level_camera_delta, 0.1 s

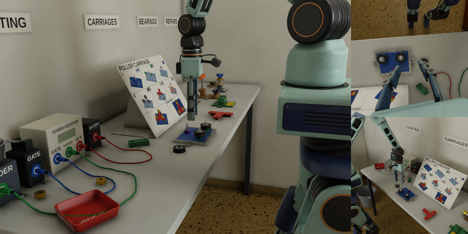R 50 286 1054, 0 100 0, -17 0 -99, 59. Base. Camera 1206, -1 28 96, 100 3 0

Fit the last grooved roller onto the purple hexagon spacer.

R475503473500485500500
